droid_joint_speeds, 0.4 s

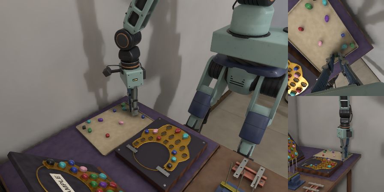R joints 6 57 -30 109 55 31 -49, 420 -232 29, 0 0 -100, -44 -90 0, 17. Torso joints 351. Base. Camera 843 246 494, -60 -59 -54, -69 72 -3

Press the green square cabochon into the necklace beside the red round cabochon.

[0.00, 0.00, 0.00, 0.00, 0.00, 0.00, 0.00, 0.95, 0.000, 0.000, 0.000, 0.000]
